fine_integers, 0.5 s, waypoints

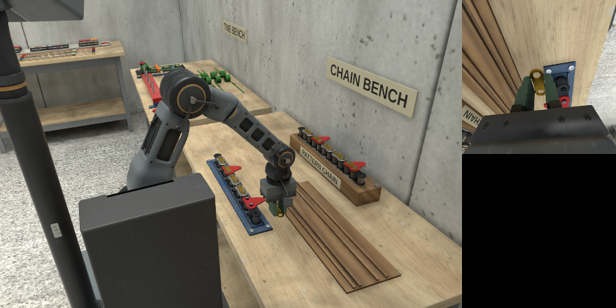R 80 -397 91, -1 0 -100, 6 100 0, 21. Base. Camera -707 47 770, 82 -31 -47, -38 -93 -4
7986,-39736,9140,-888,-31353,60,2071,0,0,0

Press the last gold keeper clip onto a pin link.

18326,-36008,8607,-881,-31403,33,958,0,-1,0
